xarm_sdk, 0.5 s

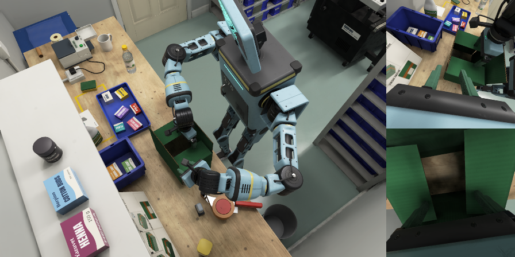R 418 101 195, 0 -1 -100, 24 -97 1, 110. L 504 280 317, 17 -68 -71, -97 -24 0, 43. Base. Camera 638 676 1398, -20 -44 -87, -89 45 -2
right.set_servo_cartesian([417.7, 101.4, 194.5, 179.3, 0.0, 13.6])
right.set_gripper_position(847)
left.set_servo_cartesian([503.6, 280.1, 317.1, 179.8, -44.6, -75.9])
left.set_gripper_position(335)
base.move(0.0, 0.0, 0.0)

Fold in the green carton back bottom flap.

right.set_servo_cartesian([417.8, 101.1, 192.2, 179.4, 0.1, 13.6])
right.set_gripper_position(850)
left.set_servo_cartesian([521.1, 249.9, 293.1, 179.8, -44.6, -80.7])
base.move(0.0, -0.1, 0.0)
